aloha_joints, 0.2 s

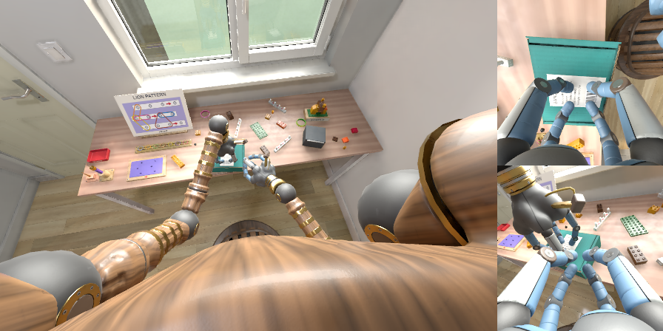R joints -22 -37 4 125 13 -24 140, 487 -103 904, 83 36 -43, -17 -58 -80, 22, tips 0 -21 179, 20 0 179, 0 21 179, -21 0 179. L joints -11 13 -17 95 4 -107 65, 577 6 842, 1 0 -100, -81 -59 -1, 42, tips 0 31 179, 30 0 178, 0 -31 178, -31 0 179. Torso joints 489. Base. Camera 91 -15 1711, 42 -9 -90, -22 -98 0
[-0.193, 0.235, -0.303, 1.651, 0.069, -1.869, 1.143, 0.22, 0.000, 0.031, 0.179, 0.030, 0.000, 0.178, 0.000, -0.031, 0.178, -0.031, 0.000, 0.179, -0.384, -0.644, 0.073, 2.178, 0.227, -0.421, 2.450, 0.11, 0.000, -0.021, 0.179, 0.020, 0.000, 0.179, 0.000, 0.021, 0.179, -0.021, 0.000, 0.179, 0.489, 0.000, 0.000, 0.000]

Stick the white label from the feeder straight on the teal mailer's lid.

[-0.192, 0.233, -0.302, 1.648, 0.070, -1.872, 1.142, 0.22, 0.000, 0.031, 0.179, 0.031, 0.000, 0.179, 0.000, -0.031, 0.179, -0.031, 0.000, 0.179, -0.384, -0.643, 0.074, 2.178, 0.227, -0.423, 2.450, 0.11, 0.000, -0.020, 0.179, 0.021, 0.000, 0.178, 0.000, 0.021, 0.179, -0.021, -0.001, 0.179, 0.488, 0.000, 0.000, 0.000]
